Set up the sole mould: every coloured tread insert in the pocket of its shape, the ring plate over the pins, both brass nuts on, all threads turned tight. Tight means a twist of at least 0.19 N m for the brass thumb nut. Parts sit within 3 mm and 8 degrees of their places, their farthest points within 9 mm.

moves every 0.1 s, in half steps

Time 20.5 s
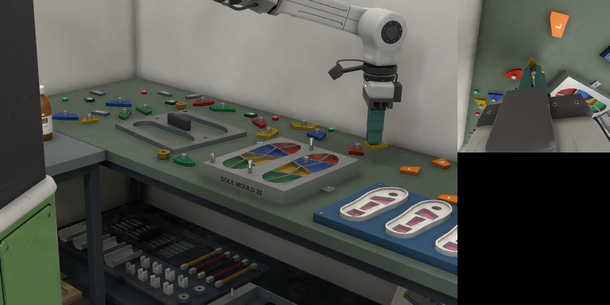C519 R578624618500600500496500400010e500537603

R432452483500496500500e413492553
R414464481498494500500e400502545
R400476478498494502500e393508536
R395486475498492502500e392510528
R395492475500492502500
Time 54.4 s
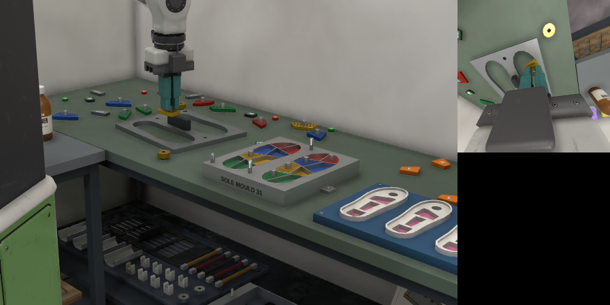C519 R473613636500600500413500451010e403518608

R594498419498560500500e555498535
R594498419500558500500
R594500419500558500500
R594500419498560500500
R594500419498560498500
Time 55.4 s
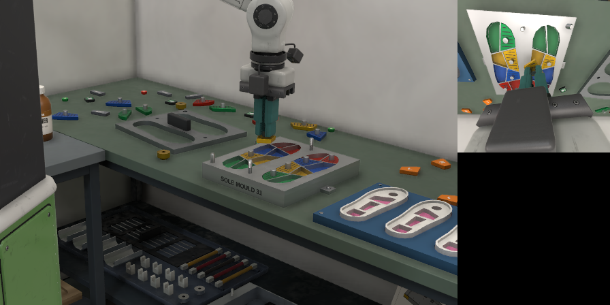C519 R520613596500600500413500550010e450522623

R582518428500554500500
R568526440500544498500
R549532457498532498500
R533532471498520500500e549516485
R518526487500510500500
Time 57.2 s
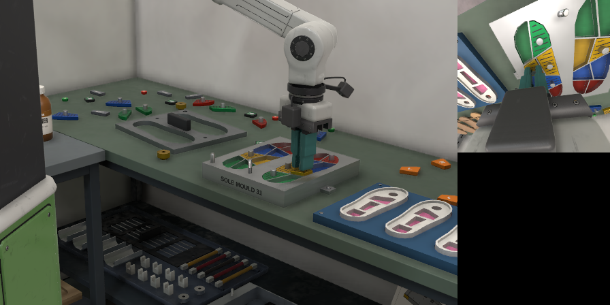C519 R538625581500600500439500579010e473529618

R500508500500500500510
R500504500500500500507
hold
hold
R500500500
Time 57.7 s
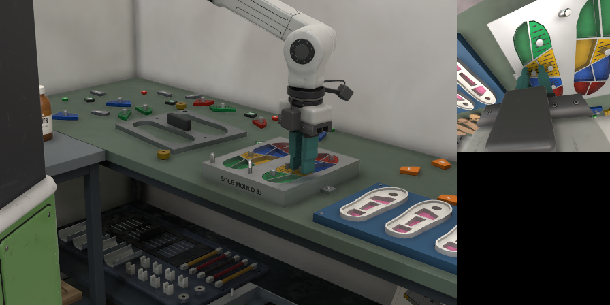C519 R538626581500600500439500579020e473530618

hold
hold
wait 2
R500464500500500500530
R500428500
R500412500
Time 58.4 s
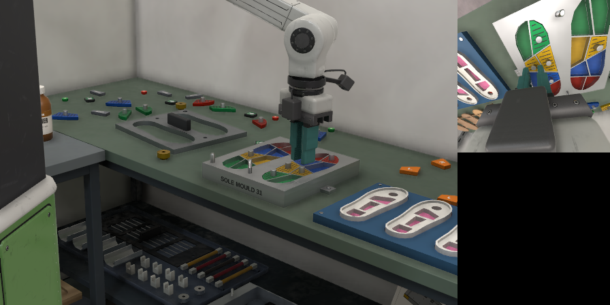C519 R538619581500600500439500579017e473526619

R498424500
R498452500
hold
hold
hold
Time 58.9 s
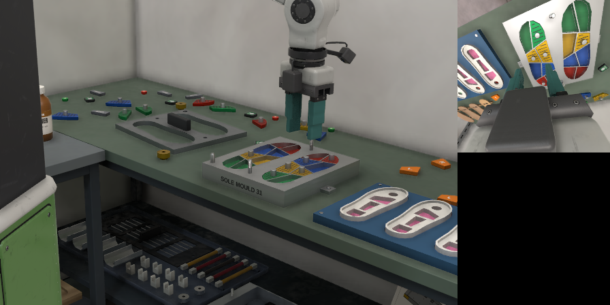C519 R537608581500600500439500579047e471520622

hold
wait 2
B501500500
B506501499
B512501497
B517502495
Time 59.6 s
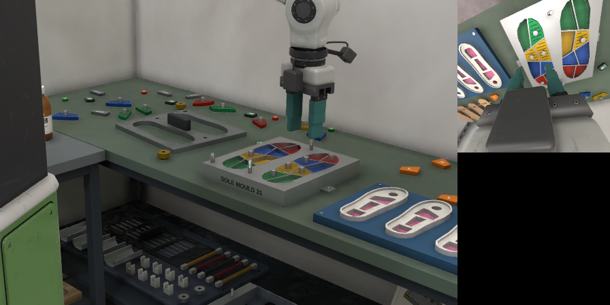C519 R538608582500600500439500579047e473520624

B522502494
B527503494
B531503493
B534503492
B535503491
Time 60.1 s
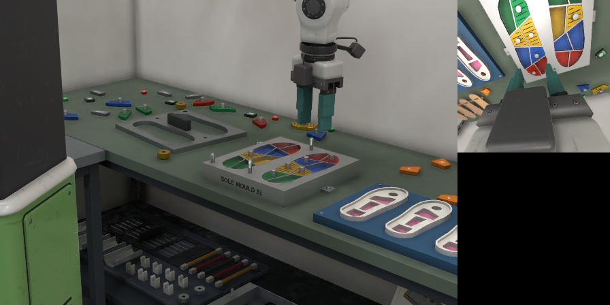C519 R545608596500600500441500581047e480520638

B536504491
B537504491
B536503491
B534503492
R500498498 B531503492
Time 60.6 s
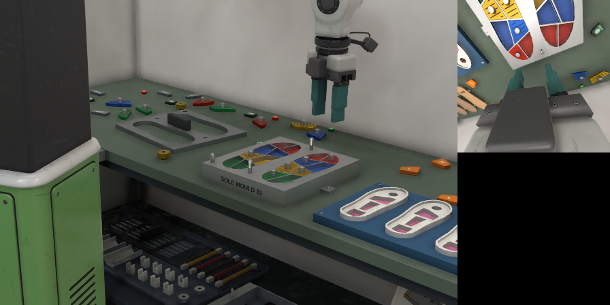C519 R553608611500600500444500583047e490520656

B527503493
B522503495
B517502496
B511501497
B505500498
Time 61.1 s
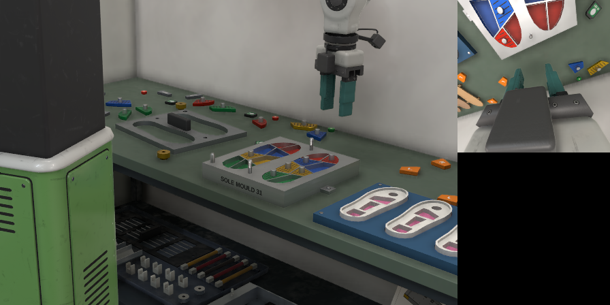C519 R558608620500600500446500584047e496520666

hold
hold
hold
R492500511500494500500
R484502526500486500500
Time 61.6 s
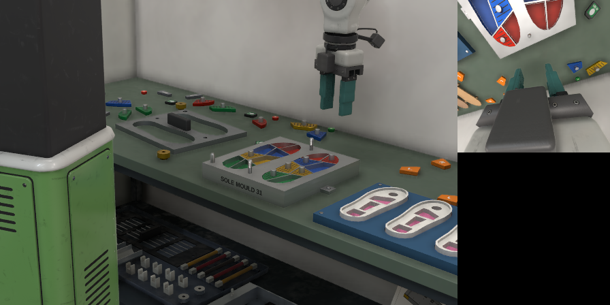C519 R558608621500600500444500583047e495520666

R475506545500478500500
R464508561500470500500
R453508578500460500500
R448508589500454500500
R445510595500452500500
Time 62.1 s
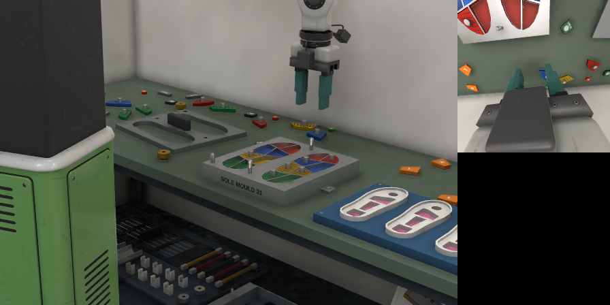C519 R548610638500600500422500563047e477521669

R444510597500452500500e423494502
R445508595500452500500
R444506597502452500500
R445510595502452500500
R447514593500454500500
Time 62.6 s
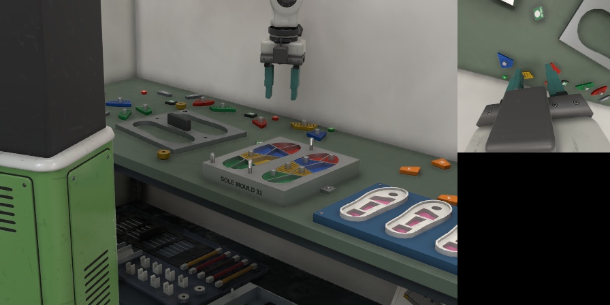C519 R533613663500600500403500523047e458520668

R451522583500458500500
R458530572500464500500
R470536552500474500500
R481536533502484500500e497516493
R490528515502492500500e504508499
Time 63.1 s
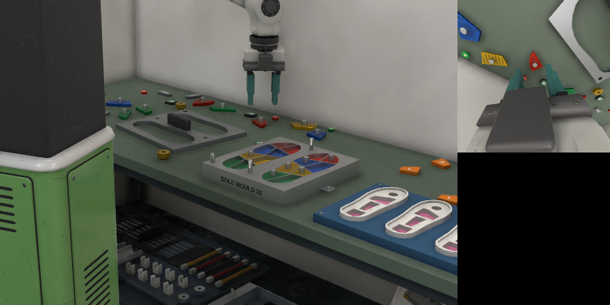C519 R523622680500600500400500493047e450525665

R497518506e504508499
R500510502
hold
hold
R500500500
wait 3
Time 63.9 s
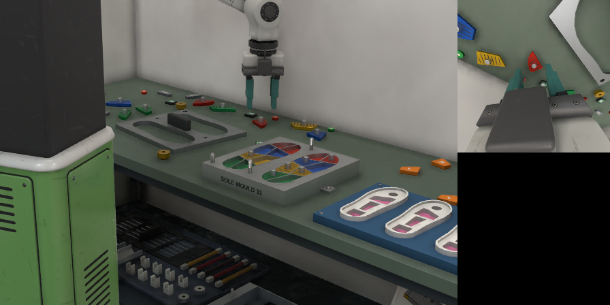C519 R522624681500600500400500493047e451527665

R500512500500500500475
R500524500
R500530500
R498530500
R498524500
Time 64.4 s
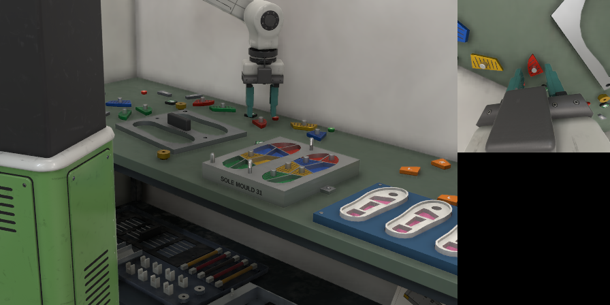C519 R522630681500600500400500493041e452530664

R500516500
R500508500
hold
hold
R500498500500498500478
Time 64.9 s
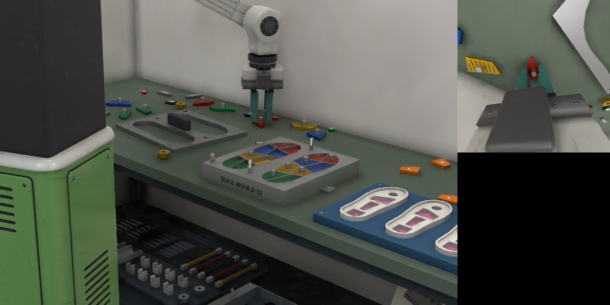C519 R522632681500600500400500493022e453532663

hold
R500500500500500500500
hold
R500500500
hold
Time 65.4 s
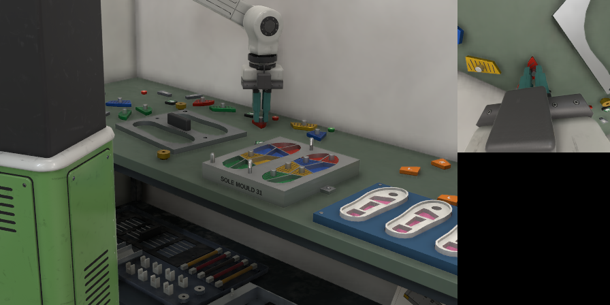C519 R522632681500600500400500492011e453532663

hold
hold
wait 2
R500482500
R500462498500498500500
R502444490500492500500e488462512
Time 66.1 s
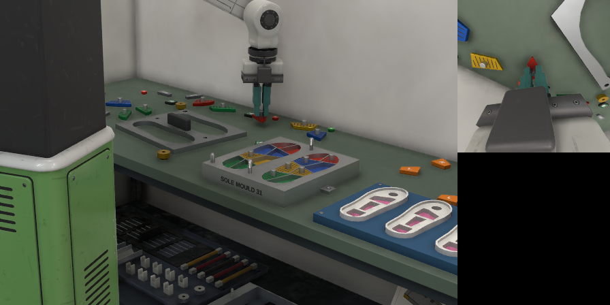C519 R522628681500600500400500492010e452530664

R503438478500482500500e482464509
R506440462500470500500e483472505
R506450446498456500500e486484502
R509464433498444500500
R510476425500436500500
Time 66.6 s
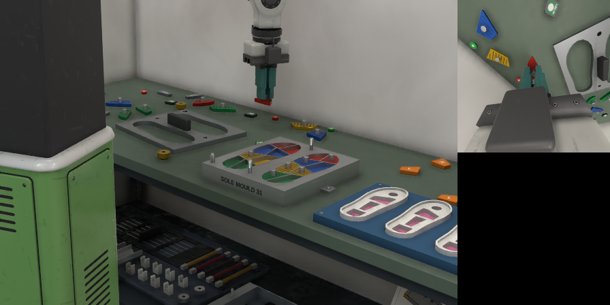C519 R524614668501600500410501455010e448524665

R513486419500432500500
R513492417500430502500
R513496419498430502500
R513498419498432500500e506540485
R511500419500432500500
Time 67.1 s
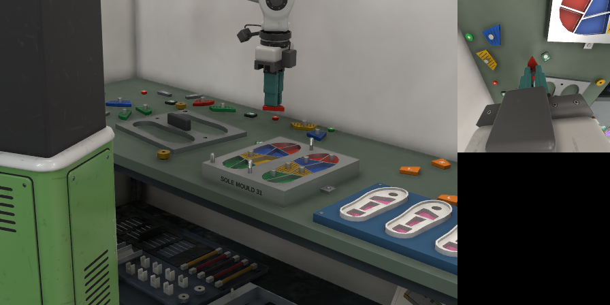C519 R527613647500600500454500411010e448533661

R511500417500430500500
R513502417500430500500
R512508421500432500500
R511516429500438500500
R508520438500448500500
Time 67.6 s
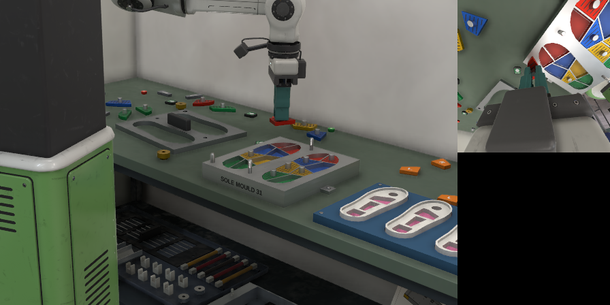C519 R531615626500600500512500401010e451549653

R505524454500462500500
R505526470500476500500
R502522486500488500500
R501514494
R500506498500498500500
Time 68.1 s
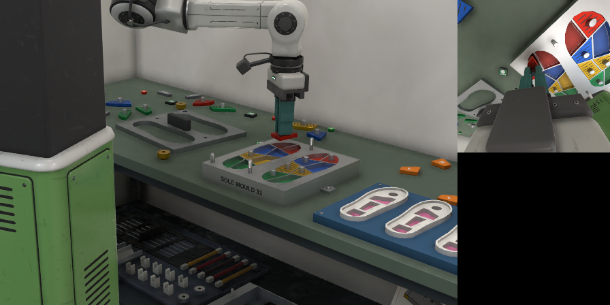C519 R531620621500600500527500404010e453556647

R500504500
hold
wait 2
R500500500
R500506500
R500510500
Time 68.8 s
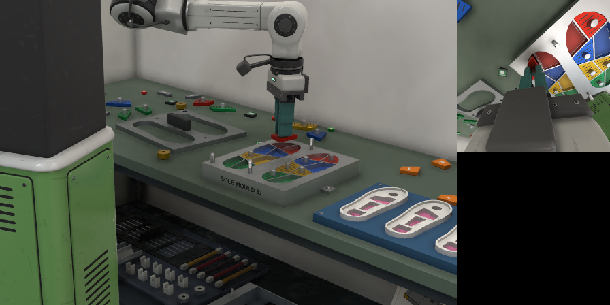C519 R531621621500600500528500404010e453557647

R500510498
R500508498
R500508500
R500510500
R500510500
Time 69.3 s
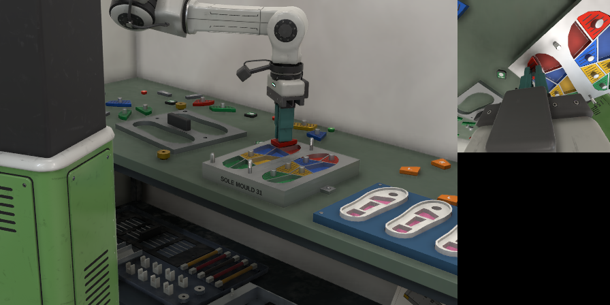C519 R531624621500600500528500404010e453557646

R500510500
R500510500
R500508500500500500510
R500504500500500500507
hold
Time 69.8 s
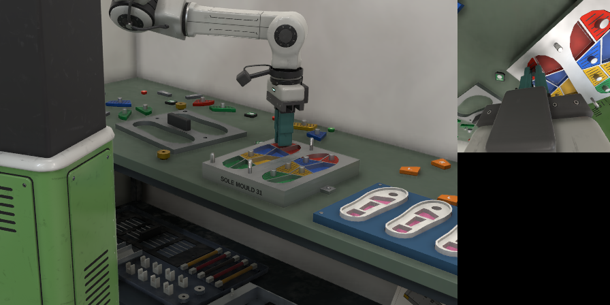C519 R531626621500600500527500404010e453558645

hold
hold
hold
hold
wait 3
R500486500
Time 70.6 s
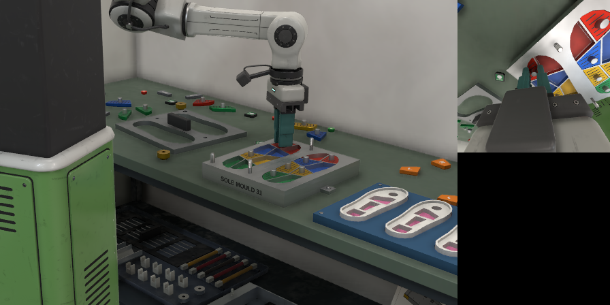C519 R531626621500600500527500404017e453558645

R498472502500500500530
R487460508
R471456516
R451460531500504500500
R433466542498506500500
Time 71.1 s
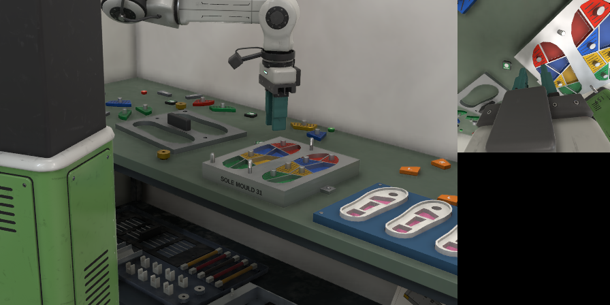C519 R526617624500600500526500404034e446553648

R412474555500506500500
R399482561500506502500
R393490564500508502500
R391494564500508500500e397422476
R391498564500508500500
